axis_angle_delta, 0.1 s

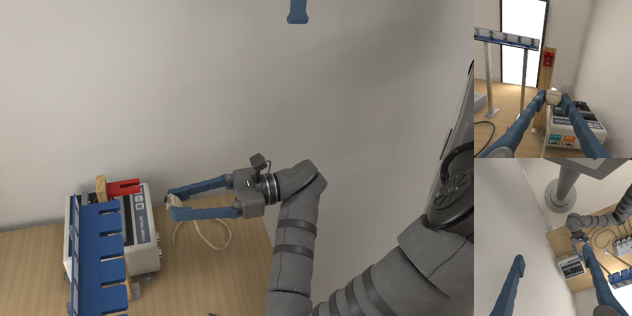R 416 0 546, 0 0 -100, -45 89 0, 124. L 525 255 216, 77 63 -3, 63 -77 1, 30. Camera 137 761 883, 34 -67 -66, -89 -46 0

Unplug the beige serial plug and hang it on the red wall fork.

left position: -0.5 0.6 4.4; rotation: 0.65 -0.76 0.04 12.9; gripper: 2.1
